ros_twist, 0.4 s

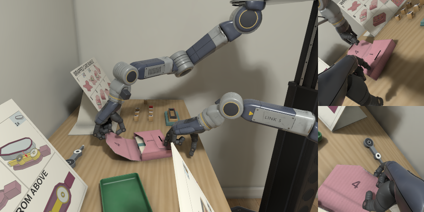R 610 -193 49, -26 2 -96, 96 -6 -26, 17, tips 17 26 106, 17 71 107, 6 43 74, -10 40 66, -22 39 60. L 405 -71 38, 15 -12 -98, -76 62 -19, 53, tips 15 0 125, 15 -93 125, 6 -44 74, -10 -40 66, -21 -39 59. Base. Camera 702 508 430, -33 -88 -35, -94 35 2

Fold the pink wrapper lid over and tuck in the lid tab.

right_twist: {linear: {x: -0.011, y: 0.000, z: 0.018}, angular: {x: 0.00, y: 0.00, z: 0.00}}
right_gripper: {position: 0.014}
right_thumb: {thumb_x: 0.000, thumb_y: 0.006, thumb_z: 0.000}
right_index: {index_x: 0.000, index_y: 0.000, index_z: 0.000}
right_middle: {middle_x: 0.000, middle_y: 0.000, middle_z: 0.000}
right_ring: {ring_x: 0.000, ring_y: 0.000, ring_z: 0.000}
right_little: {little_x: 0.000, little_y: 0.000, little_z: 0.000}
left_twist: {linear: {x: 0.000, y: 0.000, z: 0.000}, angular: {x: 0.00, y: 0.00, z: 0.00}}
left_gripper: {position: 0.052}
left_thumb: {thumb_x: 0.000, thumb_y: 0.000, thumb_z: 0.000}
left_index: {index_x: 0.000, index_y: 0.000, index_z: 0.000}
left_middle: {middle_x: 0.000, middle_y: 0.000, middle_z: 0.000}
left_ring: {ring_x: 0.000, ring_y: 0.000, ring_z: 0.000}
left_little: {little_x: 0.000, little_y: 0.000, little_z: 0.000}
cmd_vel: {linear: {x: 0.000, y: 0.000}, angular: {z: 0.000}}
